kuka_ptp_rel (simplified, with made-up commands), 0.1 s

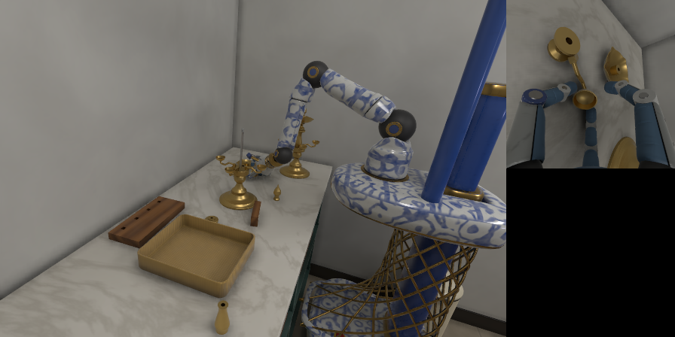R joints 15 61 15 115 39 -56 48, 591 -132 25, 63 -49 -61, -34 -87 35, 47, tips 0 -32 147, 28 16 146, -26 16 146. Torso joints 575. Base. Camera 203 1038 555, 30 -87 -39, -93 -35 7

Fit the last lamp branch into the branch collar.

GRIP(48.9)
SET_middle({middle_x -1.9, middle_y -1.7, middle_z 0.4})
